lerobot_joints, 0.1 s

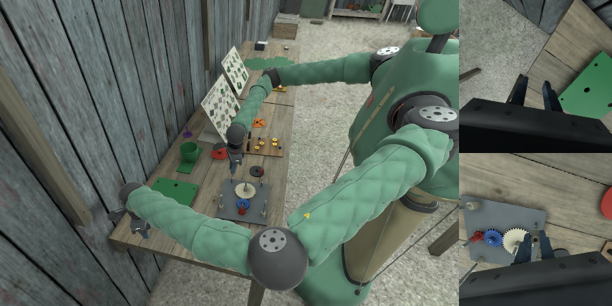R joints 69 24 -92 106 66 -83 55, 661 70 109, 5 3 -100, 47 -88 0, 17. L joints 79 51 -96 75 86 -73 44, 891 480 121, 0 0 -100, 33 -94 0, 30. Torso joints 810. Base. Camera 484 890 944, 17 -73 -66, -97 -24 2
{"right_j1.pos": 69.3, "right_j2.pos": 23.9, "right_j3.pos": -92.0, "right_j4.pos": 105.9, "right_j5.pos": 65.8, "right_j6.pos": -83.3, "right_j7.pos": 55.5, "right_grip.pos": 15, "left_j1.pos": 78.5, "left_j2.pos": 51.4, "left_j3.pos": -96.1, "left_j4.pos": 75.0, "left_j5.pos": 86.5, "left_j6.pos": -73.1, "left_j7.pos": 43.9, "left_grip.pos": 27, "t1.pos": 810.3, "forward.pos": 0.0, "left.pos": 0.0, "turn_left.pos": 0.0}

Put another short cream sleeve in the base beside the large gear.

{"right_j1.pos": 69.1, "right_j2.pos": 23.9, "right_j3.pos": -92.1, "right_j4.pos": 105.7, "right_j5.pos": 65.6, "right_j6.pos": -83.2, "right_j7.pos": 55.4, "right_grip.pos": 0, "left_j1.pos": 78.5, "left_j2.pos": 51.4, "left_j3.pos": -96.1, "left_j4.pos": 75.0, "left_j5.pos": 86.5, "left_j6.pos": -73.1, "left_j7.pos": 43.8, "left_grip.pos": 27, "t1.pos": 810.2, "forward.pos": 0.0, "left.pos": -0.1, "turn_left.pos": 0.0}
